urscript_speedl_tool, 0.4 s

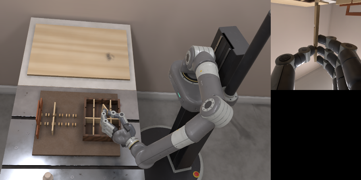R 72 1319 939, -65 0 76, -76 -1 -65, 0, tips 0 -13 175, 30 10 178, 0 10 178, -30 11 178. Base. Camera 2384, 12 76 64, 99 -16 0

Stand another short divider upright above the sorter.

speedl(in_tool([0.068, 0.002, 0.001, -0.01, 0.02, 0.00]), a=5)
rq_move(255)
set_thumb([0.000, 0.000, 0.000])
set_index([0.000, 0.000, 0.000])
set_middle([0.000, 0.000, 0.000])
set_ring([0.000, 0.000, 0.000])
set_base([0.000, 0.000, 0.000])
